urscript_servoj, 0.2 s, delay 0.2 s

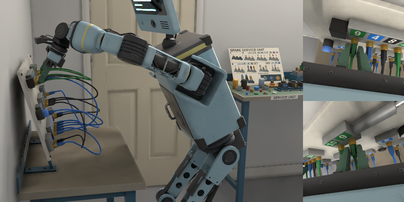R joints 139 31 -97 78 -83 62 -116, 674 -129 374, 53 32 -79, -13 -88 -45, 16. L joints 143 24 -103 73 -88 76 -132, 675 152 376, 50 -1 -86, -1 -100 0, 18. Torso joints 416. Base. Camera 611 1815 674, -22 -95 -23, -97 22 1
servoj([2.4178, 0.5439, -1.6929, 1.3660, -1.4455, 1.0836, -2.0159]) # right
rq_move(217) # right
servoj([2.4973, 0.4138, -1.7911, 1.2669, -1.5363, 1.3208, -2.2996]) # left
rq_move(214) # left
set_torso([0.416])
set_base([0.000, 0.000, 0.0000])

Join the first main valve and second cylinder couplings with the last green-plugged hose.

servoj([2.4279, 0.5586, -1.6908, 1.3932, -1.4470, 1.0904, -2.0018]) # right
rq_move(189) # right
servoj([2.5085, 0.4248, -1.7878, 1.2881, -1.5337, 1.3301, -2.2908]) # left
rq_move(189) # left
